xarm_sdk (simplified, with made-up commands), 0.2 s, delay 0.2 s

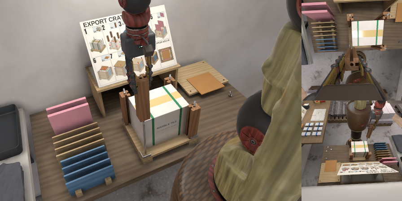R 464 -44 423, 0 -1 -100, -28 -96 1, 39. Base. Camera -40 346 917, 57 -48 -67, -67 -75 -3
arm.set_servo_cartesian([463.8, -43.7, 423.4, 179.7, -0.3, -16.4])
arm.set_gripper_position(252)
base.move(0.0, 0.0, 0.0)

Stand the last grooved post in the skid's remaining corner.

arm.set_servo_cartesian([462.7, -41.2, 417.7, 179.9, -0.4, -16.6])
arm.set_gripper_position(0)
base.move(-0.1, 0.1, 0.0)
